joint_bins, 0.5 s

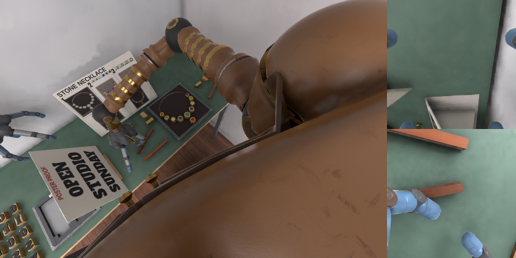R joints 15 79 -115 104 83 -64 26, 478 94 29, -17 8 -98, 43 90 0, 46, tips 0 -33 163, 146 0 158, 0 33 163, -147 0 157. L joints 60 72 -84 84 82 -88 -111, 737 418 167, 2 -20 -98, 68 72 -14, 190, tips 0 105 179, 105 0 179, 0 -105 179, -105 0 179. Torso joints 449. Base. Camera 85 -33 810, 31 -25 -92, -61 -79 0

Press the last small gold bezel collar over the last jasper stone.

120 127 127 135 122 129 144 60 128 128 128 128 128 128 128 128 128 126 128 126 128 128 128 128 128 128 128 248 128 128 128 128 128 128 128 128 128 128 128 128 129 128 128 128
